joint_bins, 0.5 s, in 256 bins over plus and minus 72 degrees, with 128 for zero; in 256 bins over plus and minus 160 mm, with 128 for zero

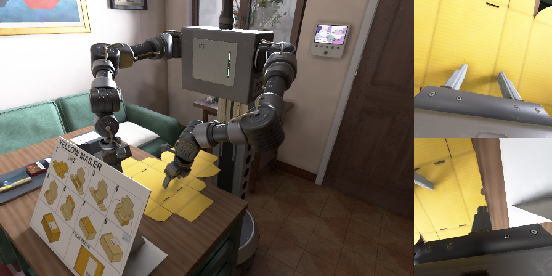R joints 87 7 -113 68 -60 9 64, 591 -69 86, 0 14 -99, 100 0 0, 0. L joints 71 20 -108 104 -44 -18 73, 413 18 18, 0 -43 -90, -100 0 0, 70. Torso joints 812. Base. Camera 997 584 629, -73 -51 -46, -58 81 4

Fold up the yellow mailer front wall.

118 107 114 88 127 137 116 0 128 128 128 128 128 128 128 162 128 128 128 128
